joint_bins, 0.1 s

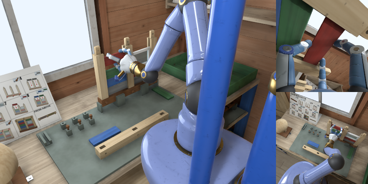R joints 44 46 35 131 -18 -75 -20, 634 -67 1067, 100 1 0, 0 0 100, 62, tips 0 -36 147, 34 22 147, -34 22 147. Torso joints 581. Base. Camera -272 500 1519, 67 -52 -53, -63 -78 -3

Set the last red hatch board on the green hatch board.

128 128 128 128 128 128 128 87 128 121 130 130 132 129 126 133 129 128 128 128 128
